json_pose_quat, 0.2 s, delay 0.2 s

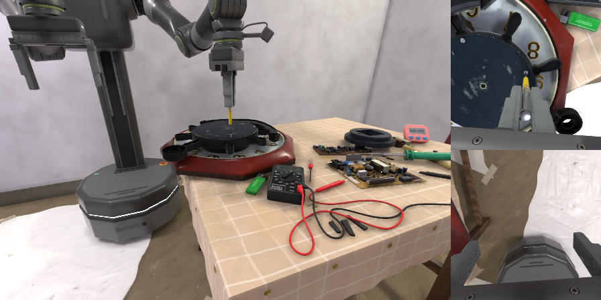R 599 26 782, 0 0 -100, 0 -100 0, 110. L 659 380 721, -1 0 -100, 79 -61 0, 10. Camera 1150 207 795, -89 28 -36, 32 95 -3
{"right": {"position": [0.599, 0.026, 0.782], "rotation": [0.001, 1.000, 0.000, -0.001], "gripper": 0.110}, "left": {"position": [0.659, 0.380, 0.721], "rotation": [0.001, -0.896, -0.443, 0.003], "gripper": 0.010}}

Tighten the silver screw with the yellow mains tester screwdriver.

{"left": {"position": [0.659, 0.381, 0.721], "rotation": [0.000, -0.988, -0.157, 0.001], "gripper": 0.001}}
